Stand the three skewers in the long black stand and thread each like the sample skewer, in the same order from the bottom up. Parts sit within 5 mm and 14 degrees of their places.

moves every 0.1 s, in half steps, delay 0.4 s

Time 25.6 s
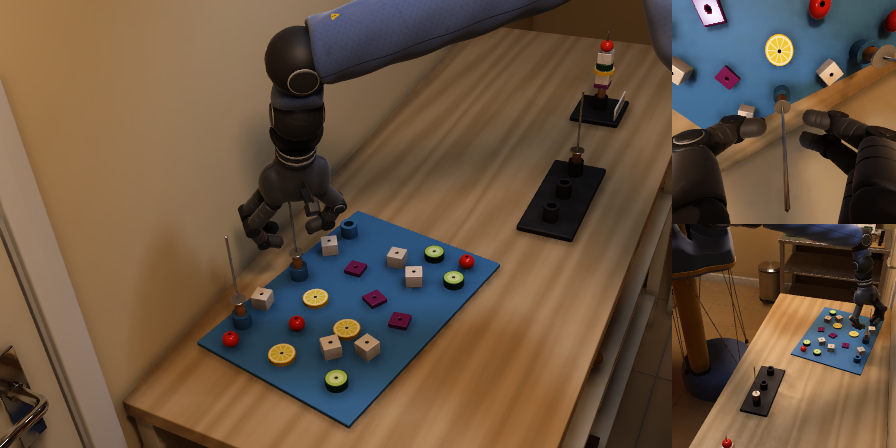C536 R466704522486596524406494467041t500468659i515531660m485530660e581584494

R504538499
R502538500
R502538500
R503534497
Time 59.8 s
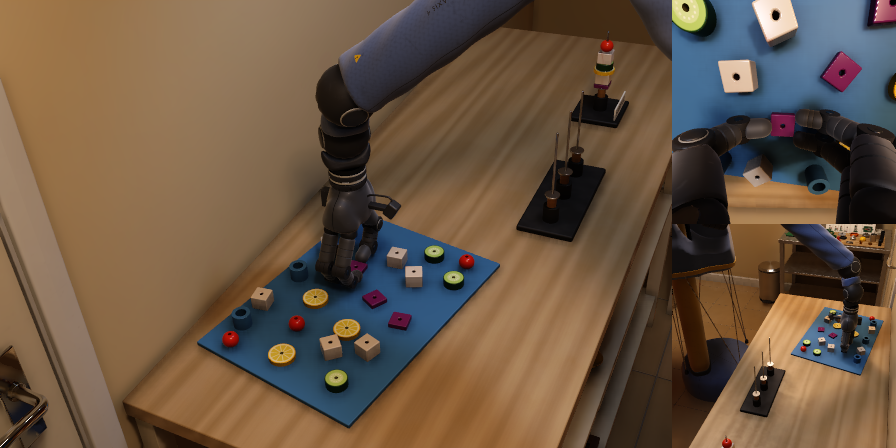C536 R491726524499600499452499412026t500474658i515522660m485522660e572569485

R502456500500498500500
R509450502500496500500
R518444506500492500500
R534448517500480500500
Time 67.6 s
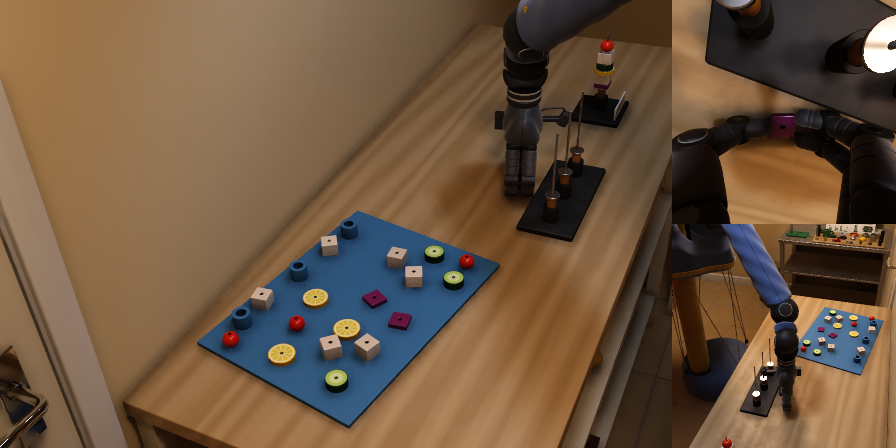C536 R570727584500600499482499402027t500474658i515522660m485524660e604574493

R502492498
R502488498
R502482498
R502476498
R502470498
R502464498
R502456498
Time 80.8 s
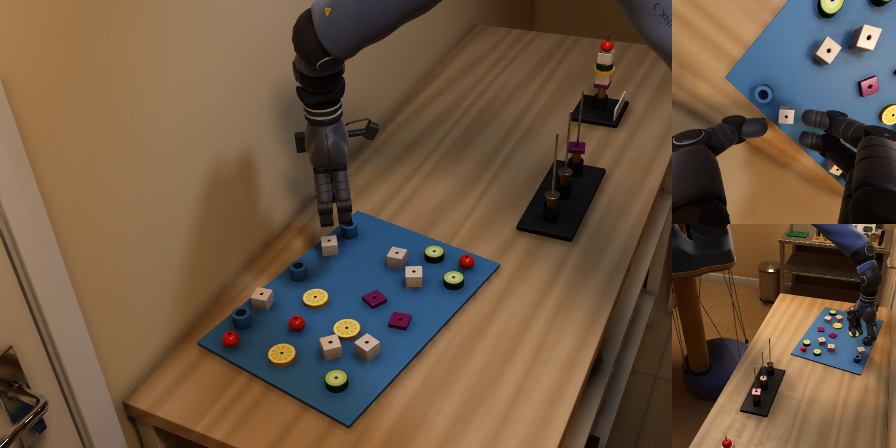C536 R482706540501600500509500400039t500469659i515530660m485530660e559558475

hold
R502494498
hold
hold
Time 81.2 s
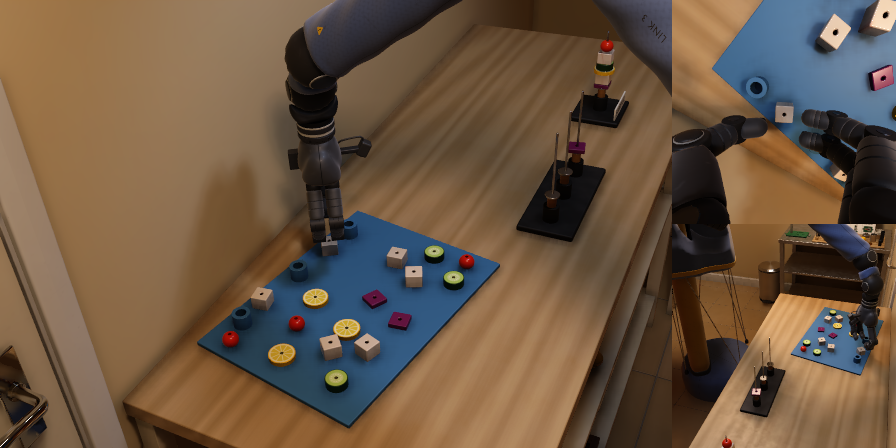C536 R480712539500600500509500400039t500469659i515530660m485530660e556562476

hold
hold
R503494497
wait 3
R503516497
R503534497
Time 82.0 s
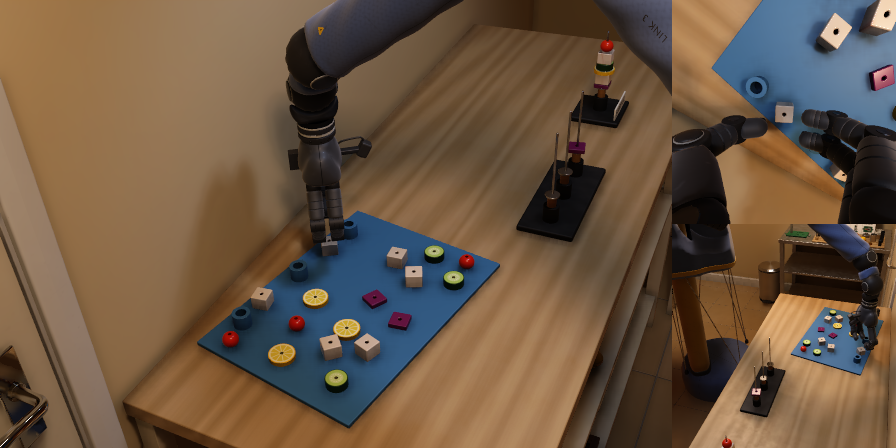C536 R480712539500600500509500400039t500469659i515530660m485530660e557562476

R504546499
R502544498
R505536497
R503522497
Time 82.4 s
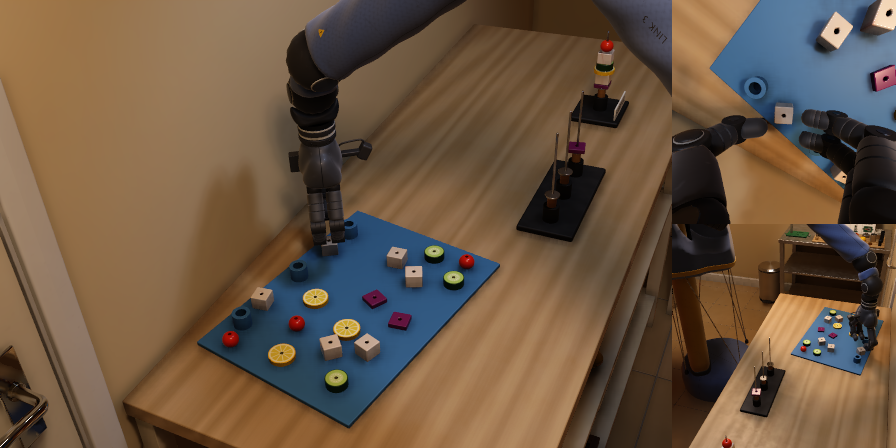C536 R480713539500600501509501400039t500469659i515530660m485530660e556562476

R501506496
hold
R503496497
hold
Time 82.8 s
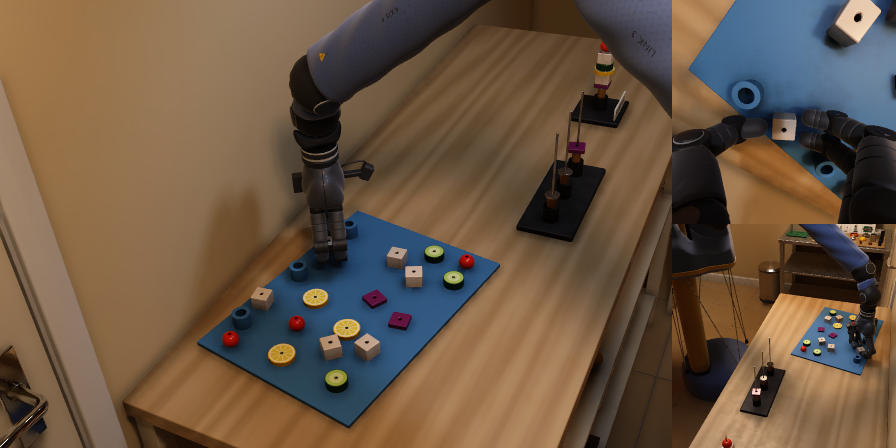C536 R480724539500600500509500400039t500469659i515530660m485530660e555569479

hold
hold
Rt500508500i500495500m500495500
hold
Ri500495500m500495500
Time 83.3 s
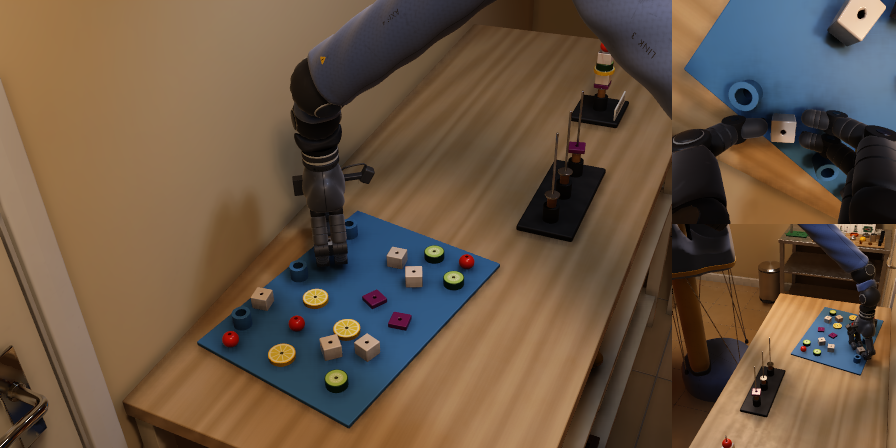C536 R480724539500600501509501400039t500469659i515530660m485530660e555570479

Ri500495500m500495500
Rt500497500i500495500m500495500
Ri500499500m500499500
Rt500500499m500499499
Rt500502498i500500499
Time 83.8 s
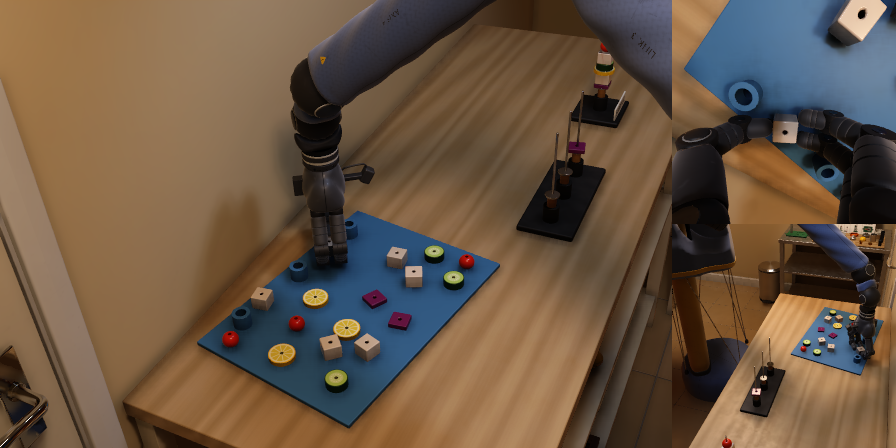C536 R480724539500600501509501400027t500476659i515525660m485526660e555570479

Rt500504499i500497499m500497499
Ri500497499m500497499
hold
Rm500497499
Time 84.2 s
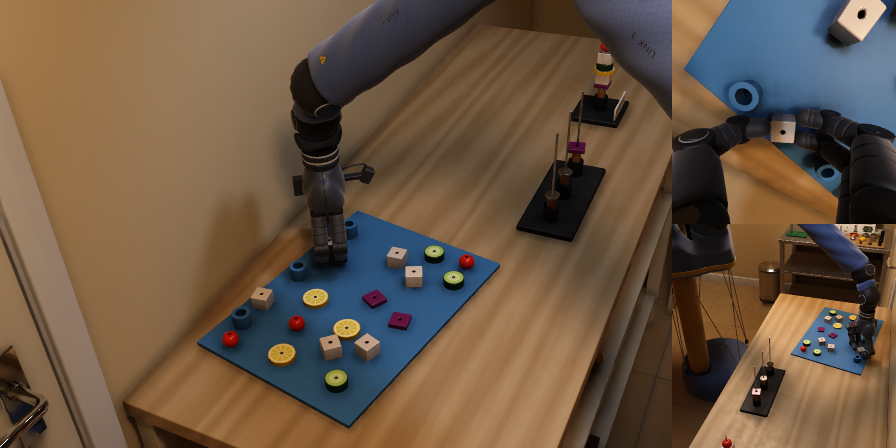C536 R480724539500600501509501400027t500474659i515523660m485523661e555570479

hold
R502494498
R502490498t500503499i500497499e487508497
R502484498
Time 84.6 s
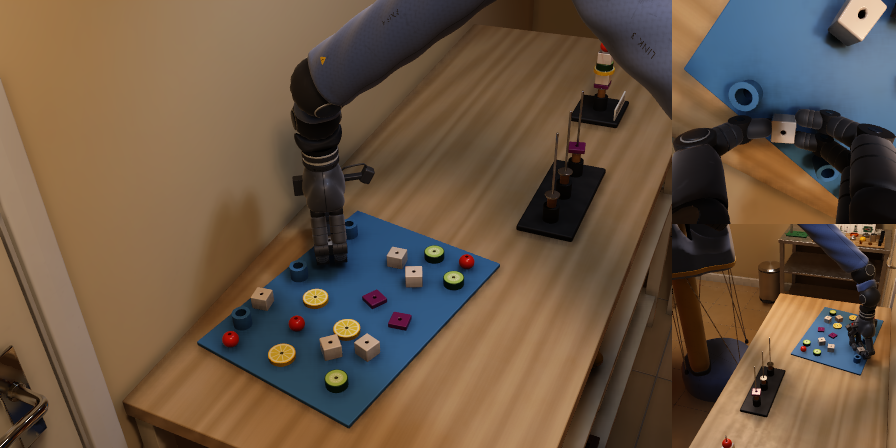C536 R480724539500600501509500400024t500475658i515522660m485522660e555570479

R502476498
R502468498
R503460497
R511450502500498500500
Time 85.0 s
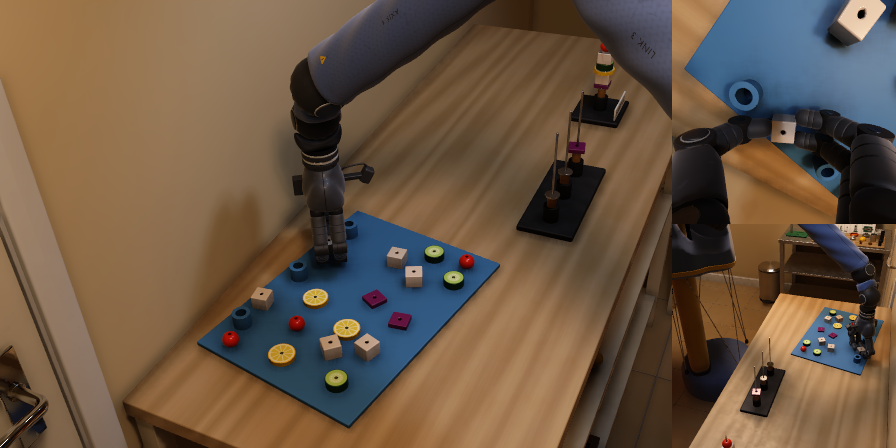C536 R480724539500600500509500400024t500475658i515522660m485522660e554569479

R522440506500496500500
R545440517500488500500
R576450529500480500500
R596460539500476500500
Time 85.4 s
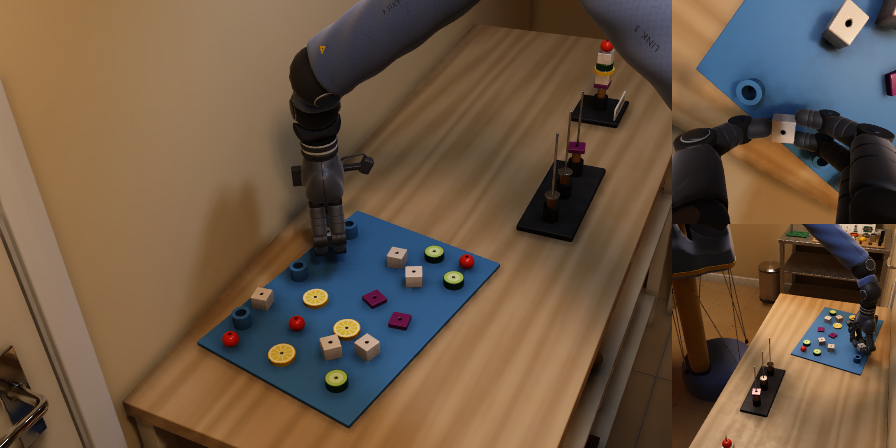C536 R480720538500600501509501400024t500475658i515522660m485522660e556565477

R602462540500476498500e536474498
R602462540500476498500e532474495
R601462540500474498500e532476495
R602462540500474500500e535480499
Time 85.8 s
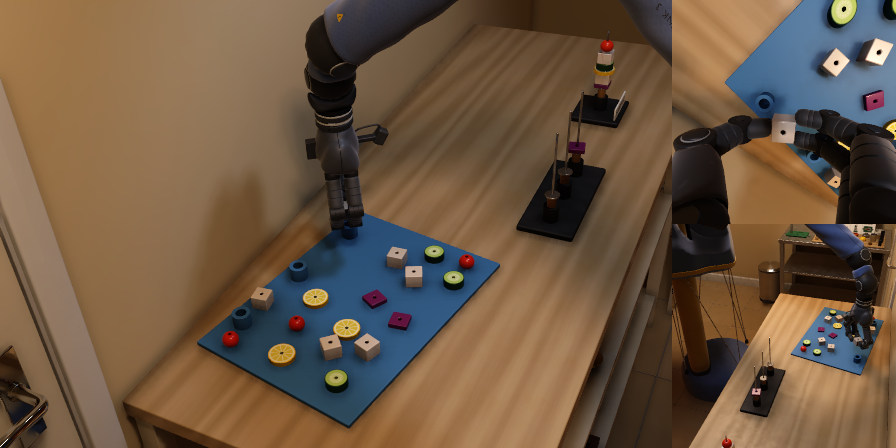C536 R487709541500600501515501401024t500476658i515522660m485522660e563556476

R603462541500474500500
R603464541500474498500
R601462542502476498500
R601462540502476500500
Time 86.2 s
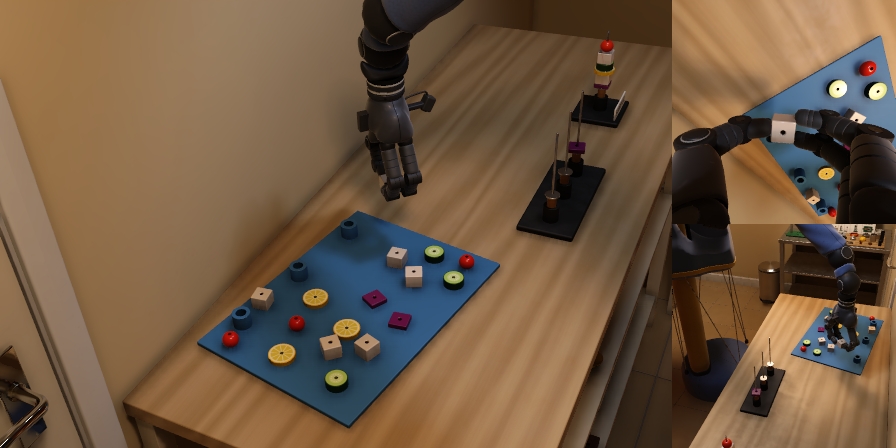C536 R510701551500600500535500406024t500476658i515522660m485522660e573548475

R602462538500474500500
R602462540500474498500
R601462540500476498500
R601464540500476500500
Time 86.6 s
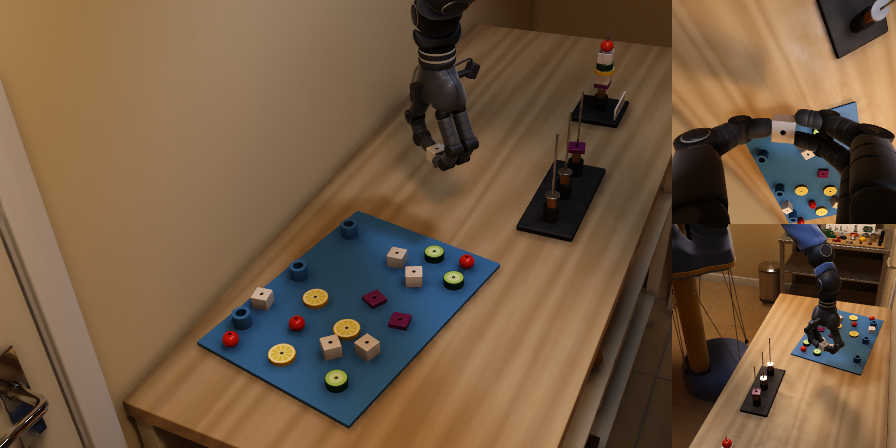C536 R532693560500600500552500415024t500476658i515522660m485522660e582541473

R603462541500474500500
R603462541500474500500
R602462540500476498500
R601464540502476500500
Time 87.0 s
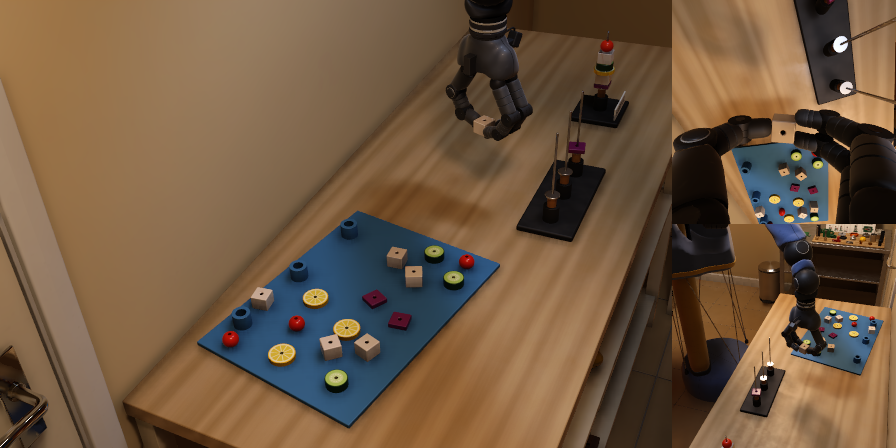C536 R553686569500600500567500426024t500476658i515522660m485522660e589537471

R598470538502478500500
R591478536500480500500
R578492528500486498500
R556504521500492498500
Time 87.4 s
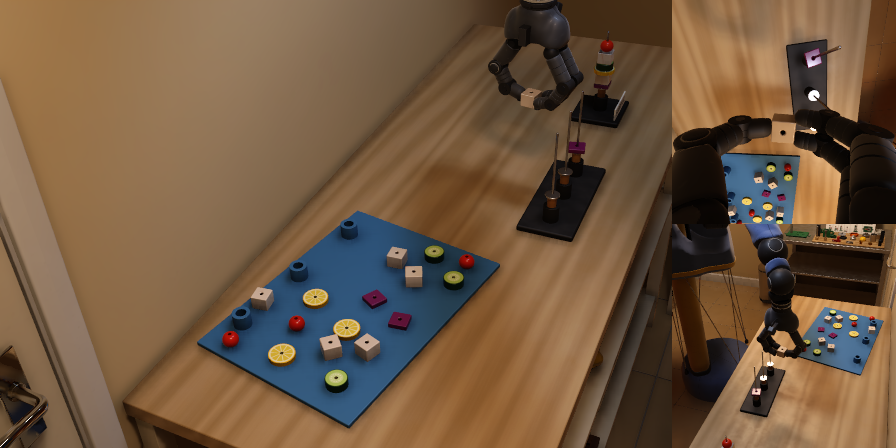C536 R574678578500600500580500440024t500476658i515522660m485522660e595536471

R531514510500496500500
R511512502
R503504497502500500500
hold
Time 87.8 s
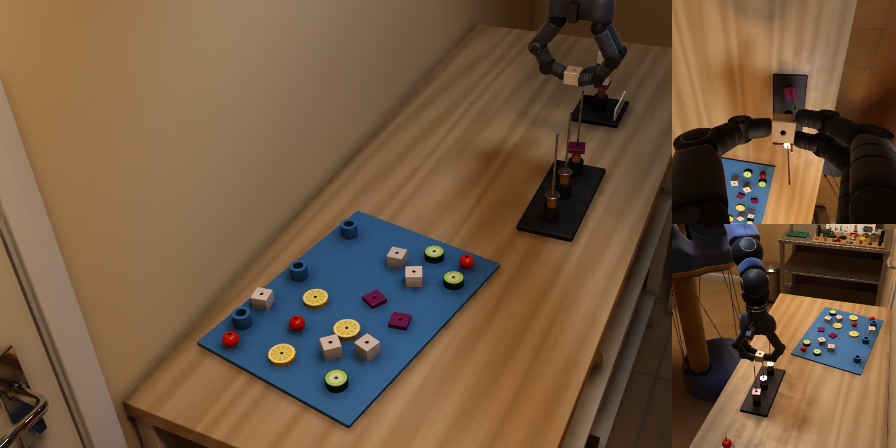C536 R593674586500600500588500452024t500476658i515522660m485522660e601538473

R502496498
hold
hold
hold
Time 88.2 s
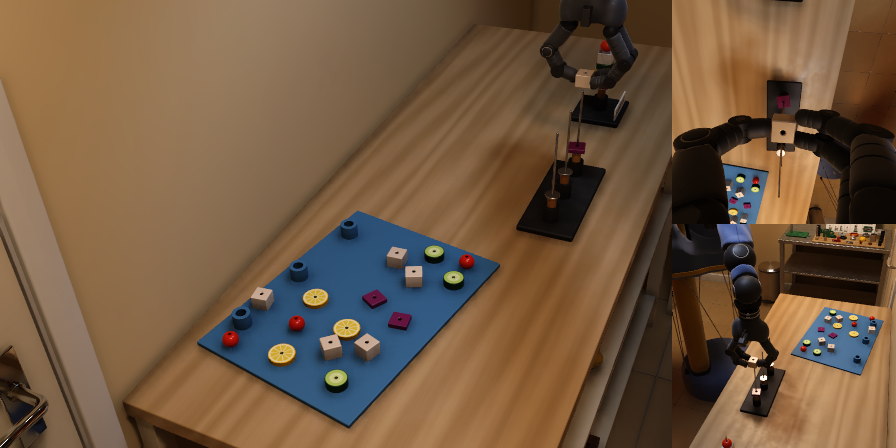C536 R597677588500600500589500454024t500476658i515522660m485522660e603540475

R499498496
R499498496
hold
hold
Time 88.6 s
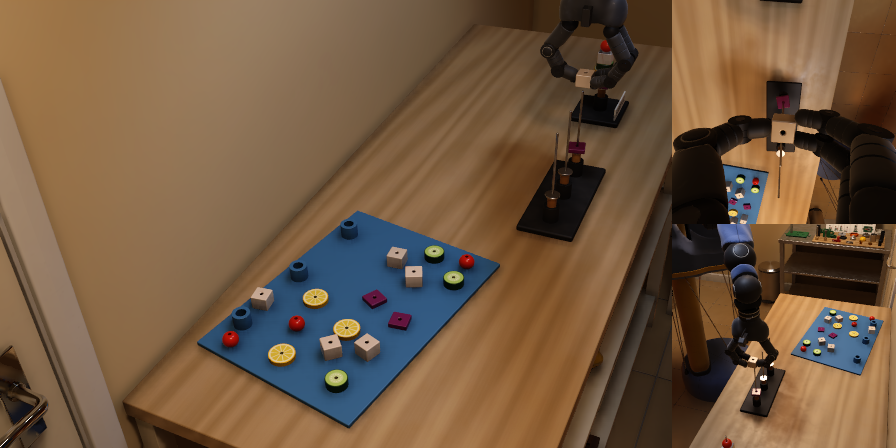C536 R597677588500600500588500453024t500476658i515522660m485522660e603540475

R501502496
R499506494
R499506494
R499506496
R501506494
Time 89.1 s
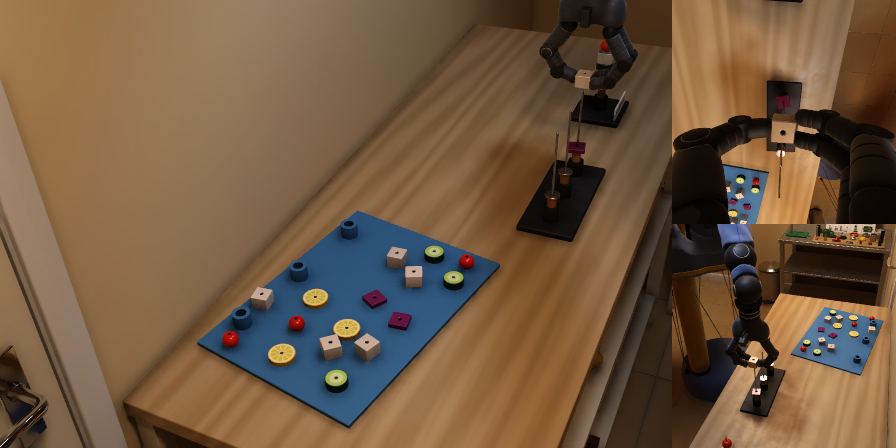C536 R597677588500600500588500453024t500476658i515522660m485522660e602540475

R501506494
R499506494
R499506494
R502510498
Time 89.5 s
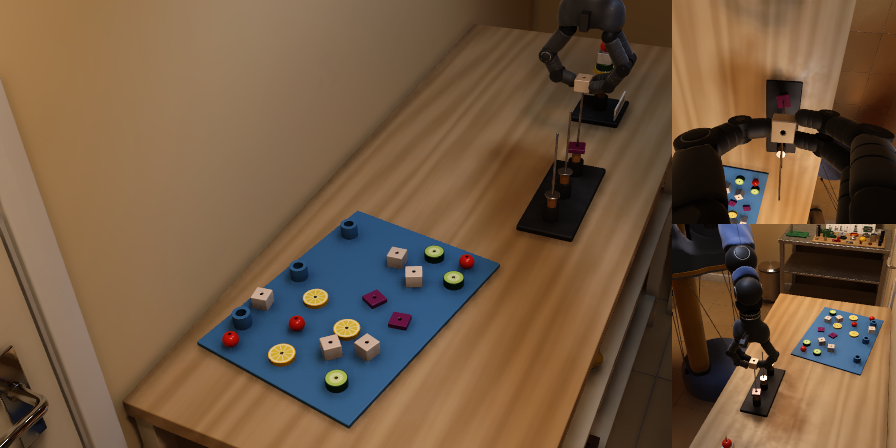C536 R596679587500600500588500453024t500476658i515522660m485522660e602541475

R502516502
R502528502
R502538500
R502550498
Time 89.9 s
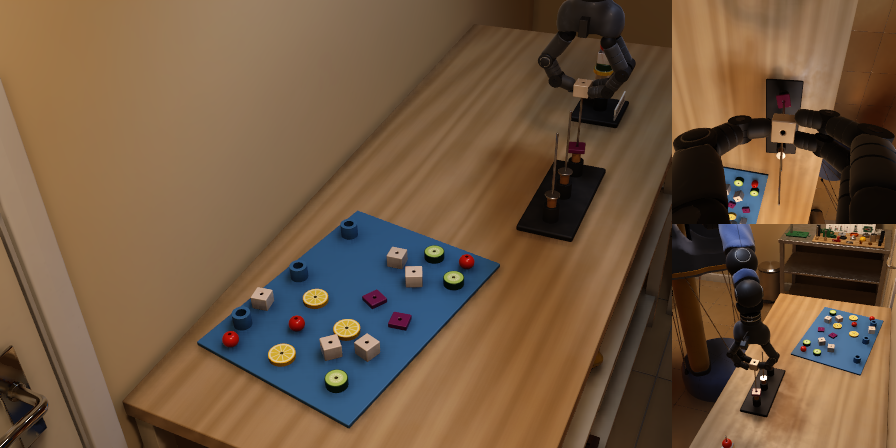C536 R596681586500600500588500453024t500476658i515522660m485522660e602541476

R502560498
R502566498
R502564498
R502550498
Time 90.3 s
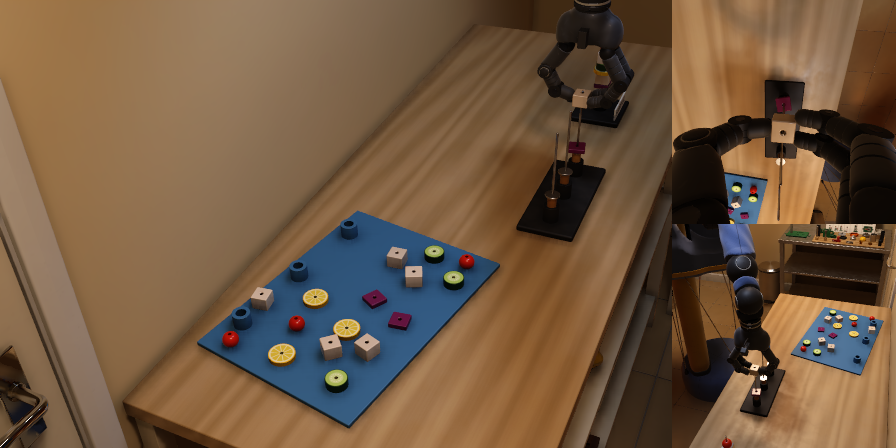C536 R596686587500600500588500453024t500476658i515522660m485522660e602545478

R502532498
R502514498
hold
hold
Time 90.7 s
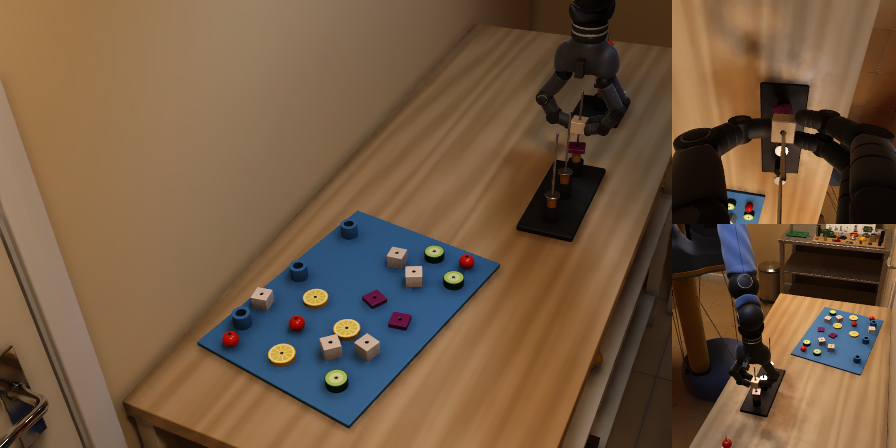C536 R596702587500600500588500453024t500476658i515522660m485522660e601552483

Rt500504498i500498500m500498500
hold
R502498498t500502499i500499500m500499500
R502500498t500499500i500499499m500500499
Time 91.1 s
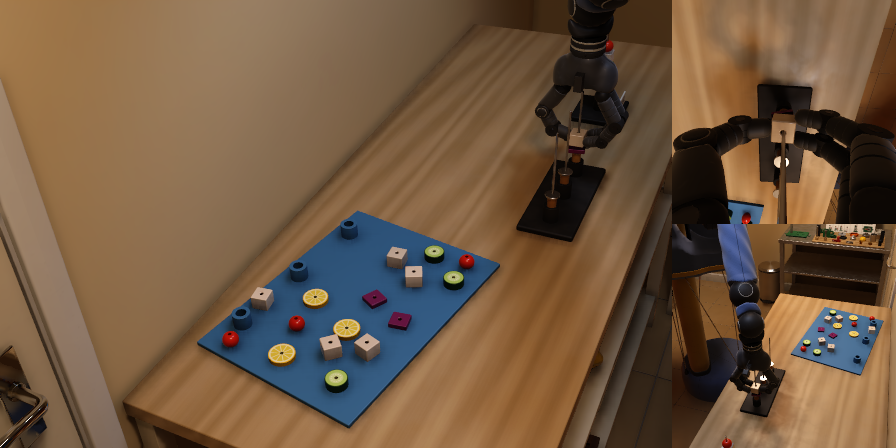C536 R596706587500600500588500453024t500476658i515522660m485522660e601555485

Rt500498500i500501499m500501499
Rt500496500i500503499m500503499
Rt500496501i500504500m500504500
Rt500494500i500506500m500506500
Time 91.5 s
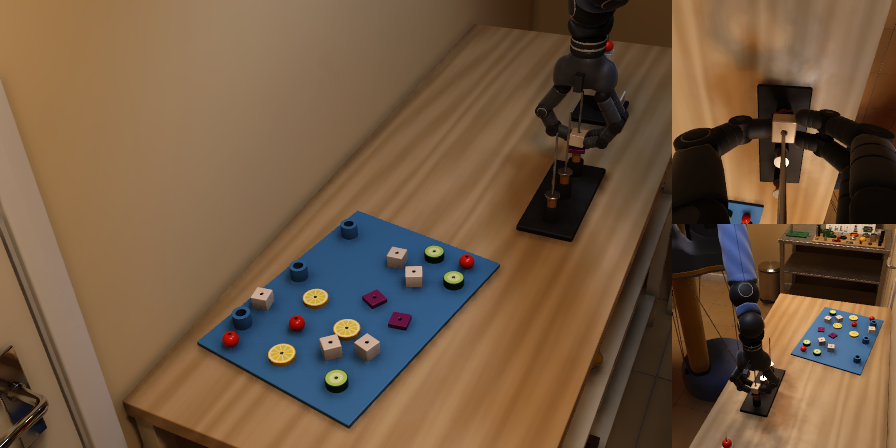C536 R596707587500600500588500453024t500476658i515522660m485522661e601555485

Rt500497500
Rt500498500
hold
R502486498t500495500i500506500m500506500
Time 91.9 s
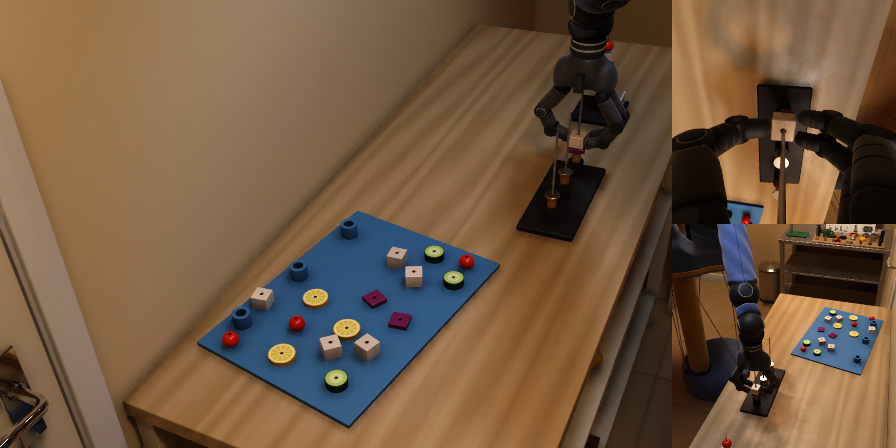C536 R596707587500600500588500453031t500472659i515525660m485525660e601555485

R502468498
R502440498
R502410498
R497390495
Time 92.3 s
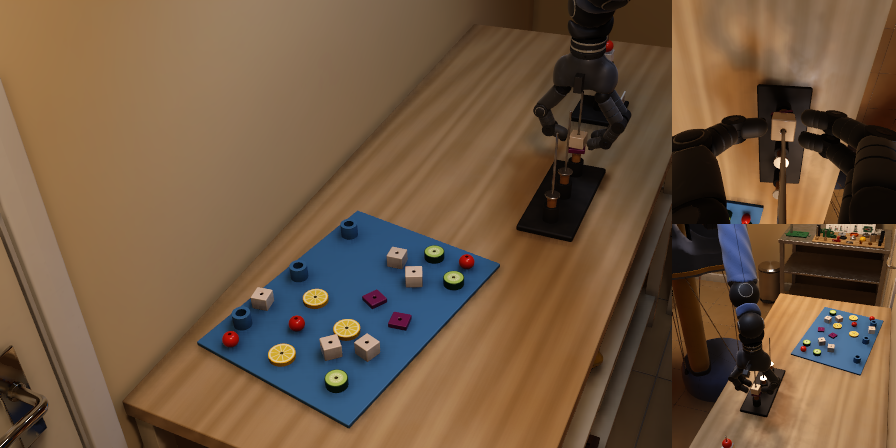C536 R596707587500600500588500453038t500469659i515529660m485529660e601555485

R492384491
R471408478
R437448456
R412482441
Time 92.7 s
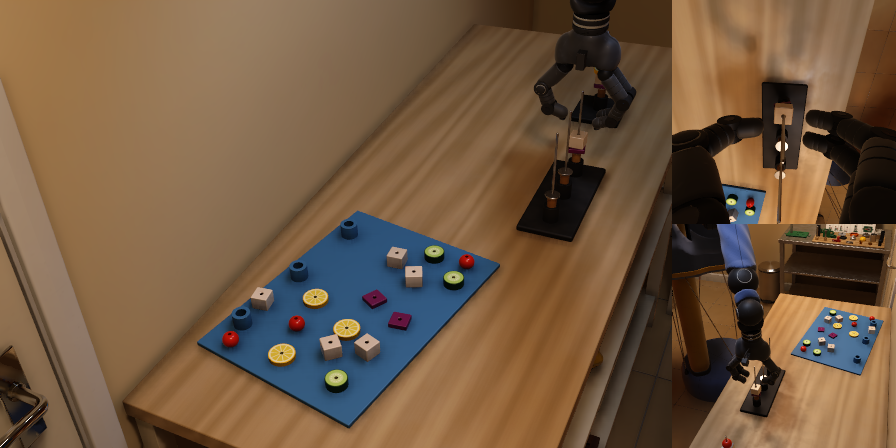C536 R596693587500600500588500453048t500464658i515535660m485535660e602549481

R405500436
R406508434
R408516434
R409516436498500500500
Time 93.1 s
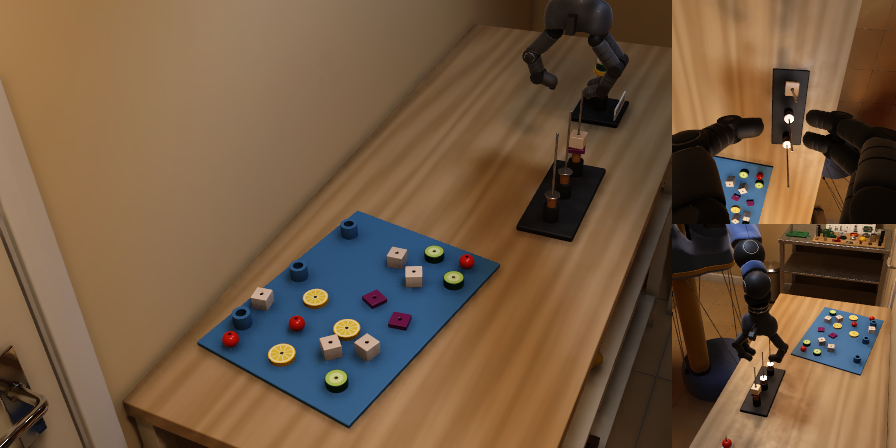C536 R587677580500600500588500453048t500464658i515535660m485535660e599537472

R409520436e450506494
R409520438e450508494
R409520438500500500500e456510497
R409518436
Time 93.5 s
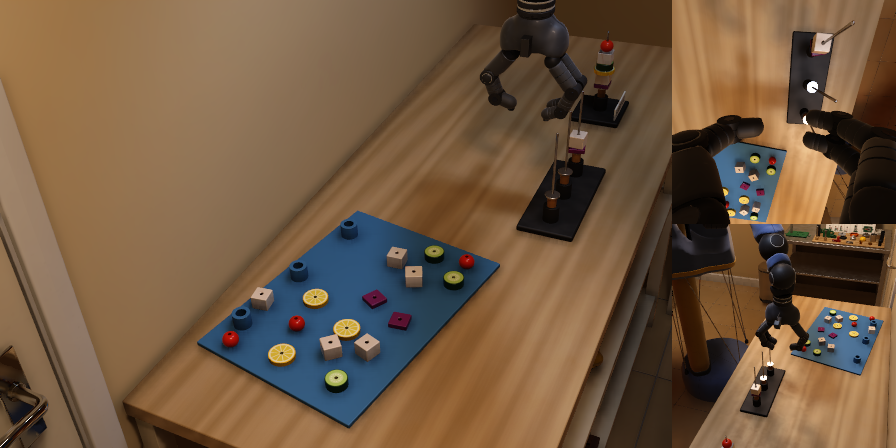C536 R567680567500600500588500453048t500464658i515535660m485535660e591531466

R409518436
R411518435
R409518438
R409520436498500500500
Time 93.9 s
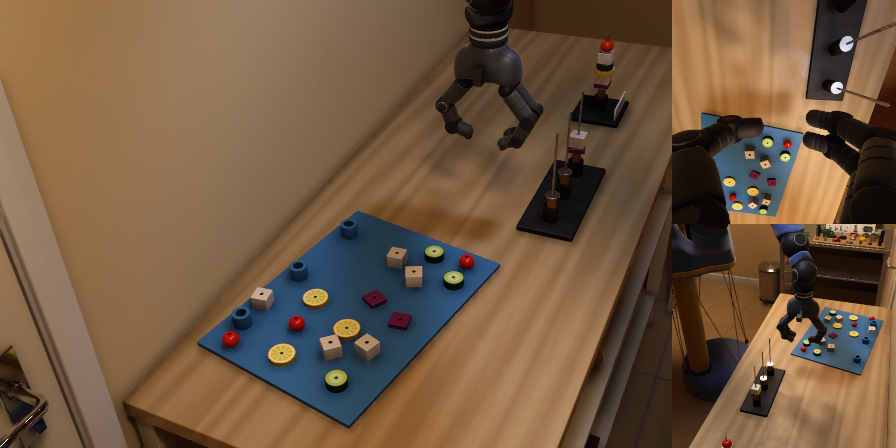C536 R547685554501600500588499453048t500464658i515535660m485535660e581530462

R409520436
R409518438
R411518437500498500500e444524496
R411518435e441526494
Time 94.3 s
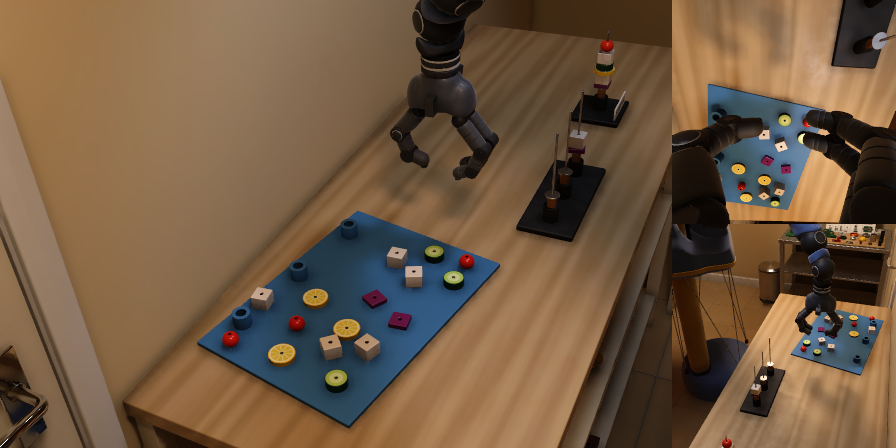C536 R527690541501600500588499453048t500464658i515535660m485535660e573530460

R408518434e444528498
R409518436e447530499
R409520438e449534501
R416524440e467542517
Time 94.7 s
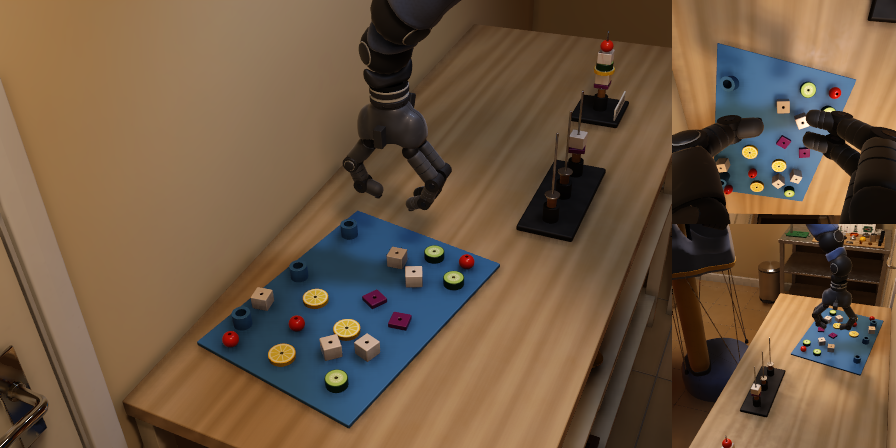C536 R507695528502600499589498454048t500464658i515535660m485535660e563532457

R425528446e470546523
R442532459
R459536470
R475536479
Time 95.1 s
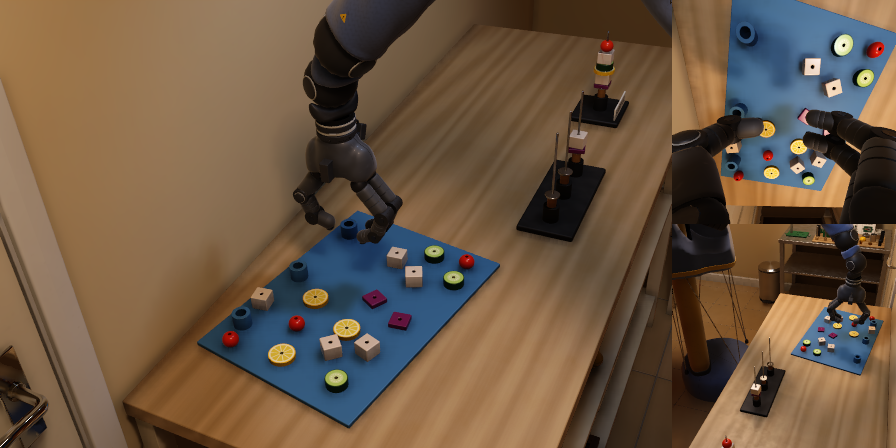C536 R487700515502600500589498454048t500464658i515535660m485535660e552535455

R489530488
R499518496
R502504498
R502498498
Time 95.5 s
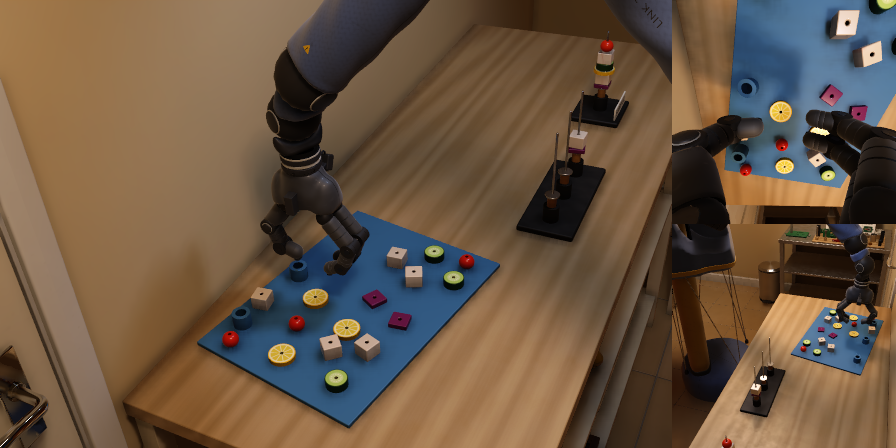C536 R475708507502600499589498454048t500464658i515535660m485535660e545542457

hold
hold
R502512498
R503528495
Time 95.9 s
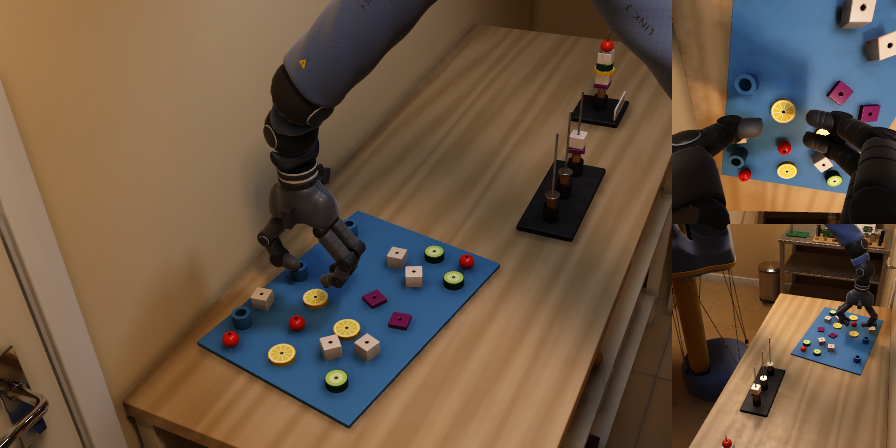C536 R474712506502600499589498454048t500464658i515535660m485535660e543545458

R503540495
R503542497
R502536498
R503530497
R503522497
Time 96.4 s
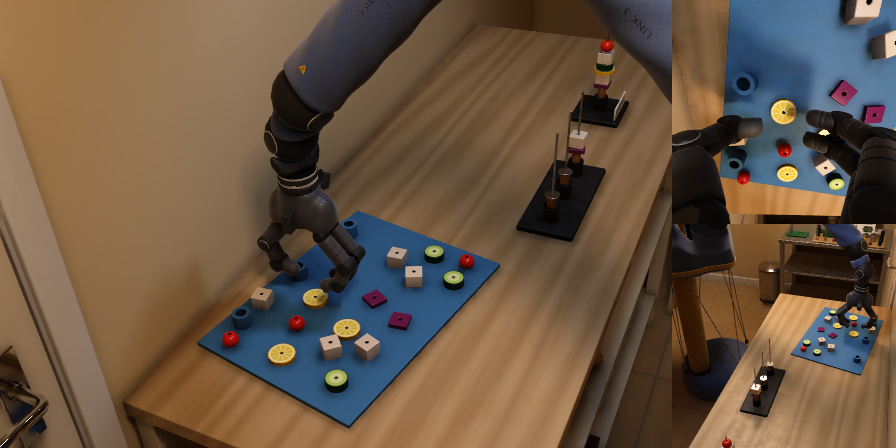C536 R474715506502600499589498454048t500464658i515535660m485535660e542548459

R503516497
R502506498
R502504498
Ri500500501m500500501
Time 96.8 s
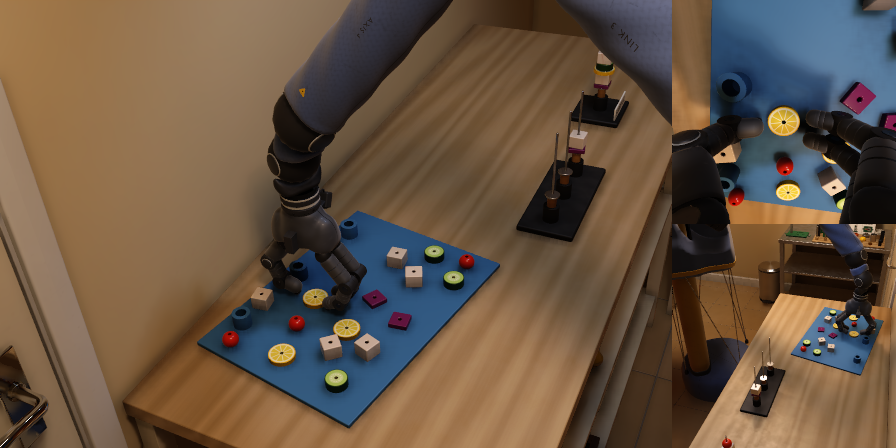C536 R474724506502600499589498454048t500464658i515535660m485535660e540553461

Rt500499501
Rt500503501i500496501m500495501
R502502498t500504501i500495501
R502500498
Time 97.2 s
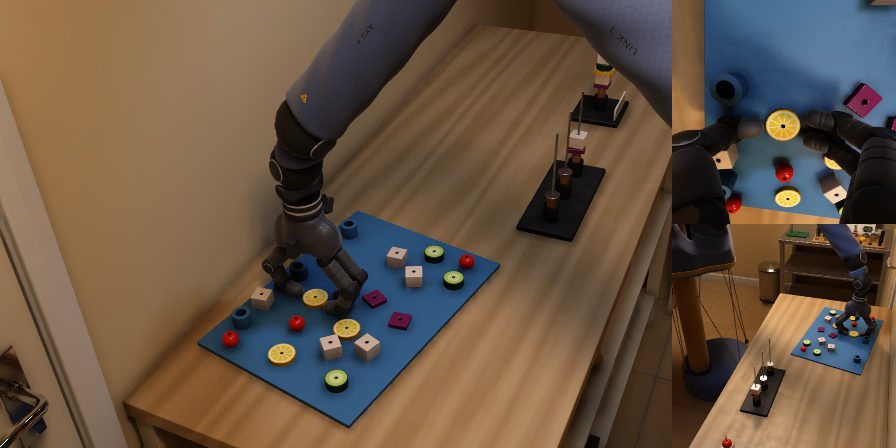C536 R474726506501600499589498454048t500464658i515535659m485535659e540555462

Rt500506501i500495501m500495501
Ri500495500m500495500
Ri500495500m500495500
Rt500503500i500499500m500495500
Rt500498500i500501500m500495500
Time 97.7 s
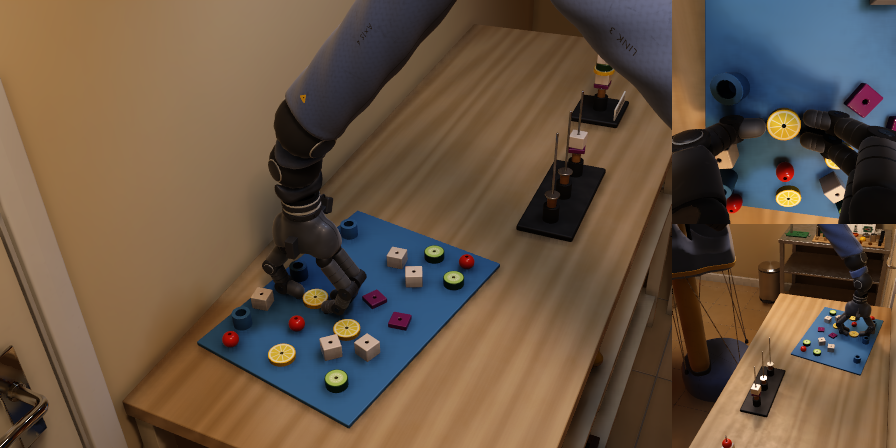C536 R474726506501600499589498454041t500467658i515531660m485531660e540555462

Ri500499500m500501500
Rt500500499i500498499m500499499
Rt500503499i500496499m500499499
Rt500504499
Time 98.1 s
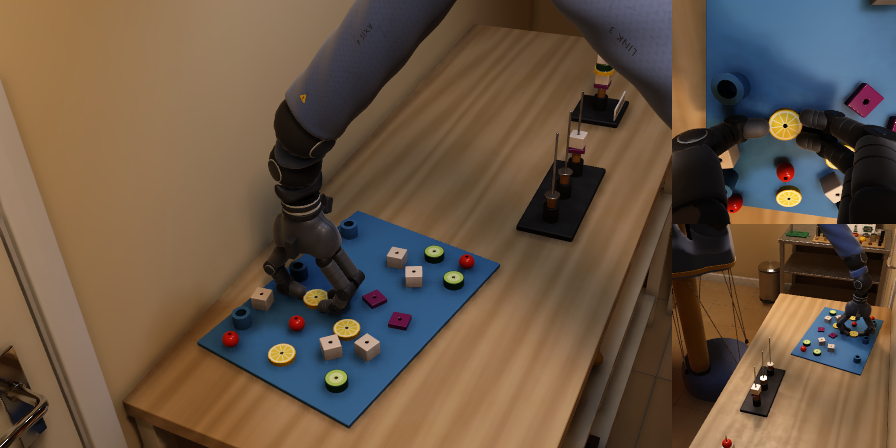C536 R474726506501600499589499454032t500471658i515527660m485525660e540555462

Rt500505500i500496500m500497500
hold
hold
R503496497t500504499i500495499m500496499
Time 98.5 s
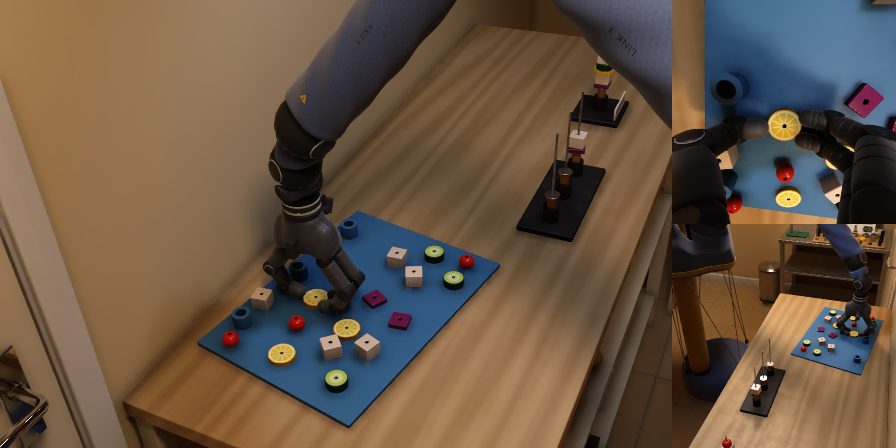C536 R474726506501600499589499454032t500471657i515526659m485525659e540555462

R503494497
R503488497
R502482498
R502476498
R502470498
R502462498
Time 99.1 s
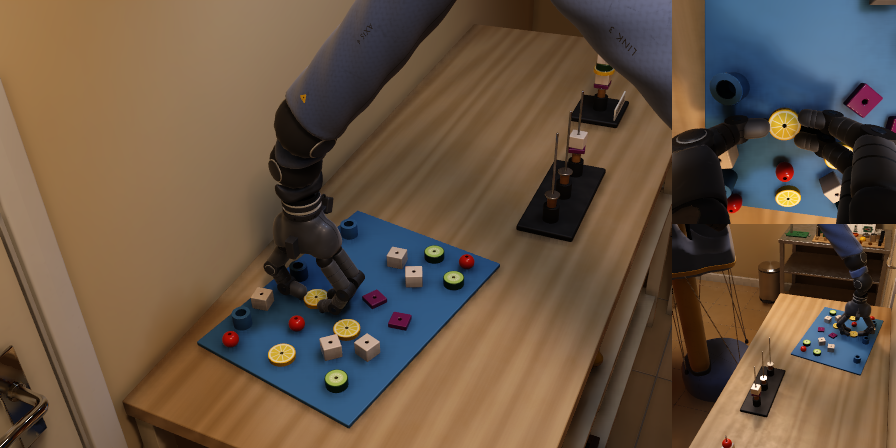C536 R474726506501600499589498454030t500472658i515525660m485524660e540554462

R504456499e504484491
R515448505e510478492
R528442515e523474495
R554448533e538478506
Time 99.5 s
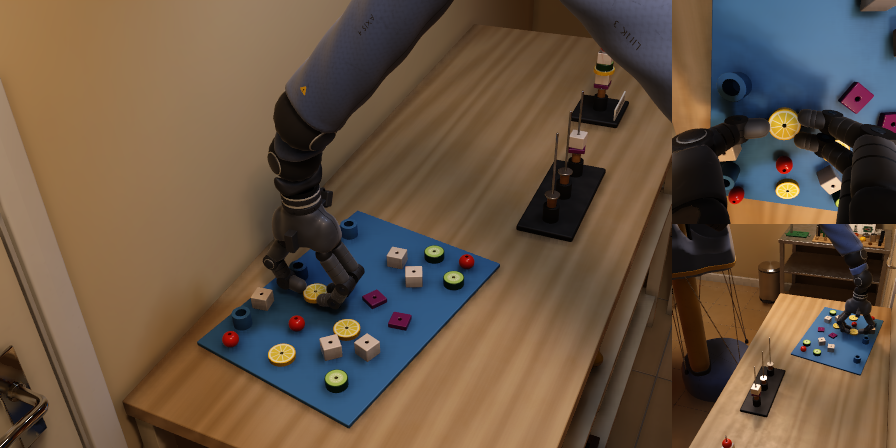C536 R474722506501600499589498454030t500472658i515525660m485523660e541552461

R578460551e546484515
R590466558500502500500e549486518
R593468560e546488517
R592468556e544490515
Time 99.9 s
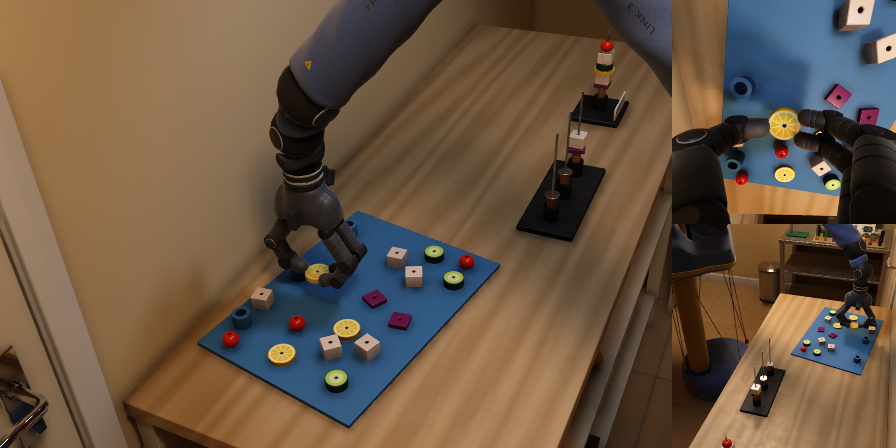C536 R477712507501600500589499454030t500472658i515525660m485523660e546544459

R592468556e542492514
R590466558e540492514
R590466558e537494512
R590468558e537496512
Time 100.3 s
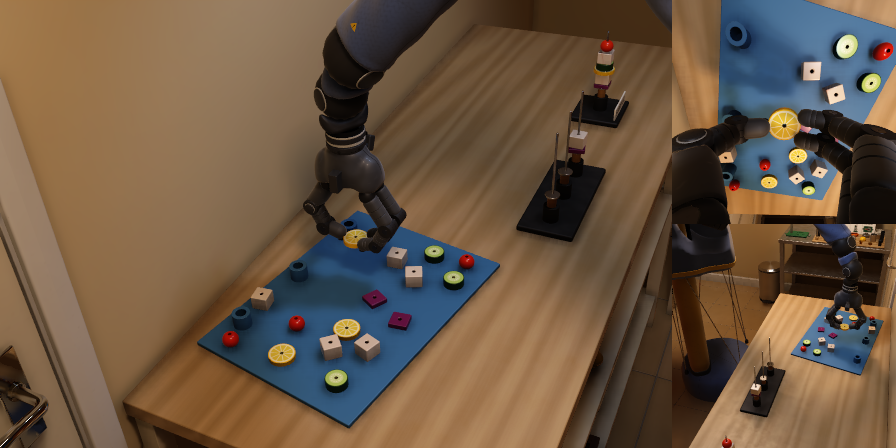C536 R494704519501600499588499453030t500472658i515525660m485523660e558539461

R592468558e535500513
R592466558e535500513
R592468558e534502513
R590468558e532506514
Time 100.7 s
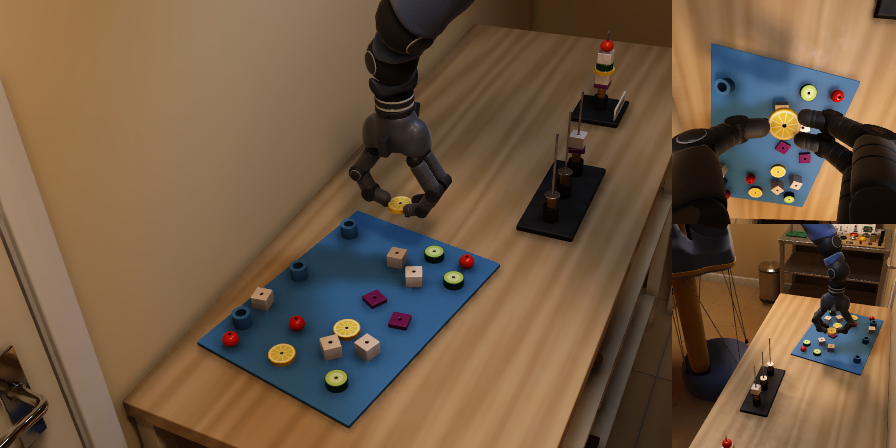C536 R513698532501600499588499453030t500472658i515525660m485523660e568534462

R590466558e530508516
R592466556500500500500e530508516
R590466558
R592468558
